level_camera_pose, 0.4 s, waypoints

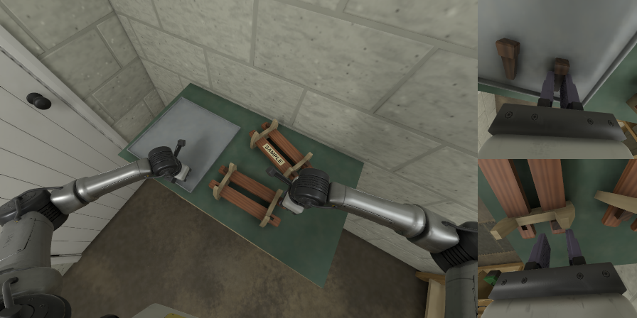R 162 594 137, -8 100 5, 51 0 86, 30. L -228 680 260, 5 99 13, 92 0 -38, 14. Base. Head 15 64. Camera 701, 0 90 44, 100 0 0
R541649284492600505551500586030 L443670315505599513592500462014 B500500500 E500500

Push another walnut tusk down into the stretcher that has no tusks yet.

R541641284492600505551500586030 L443670315505599513592500462000 E499500
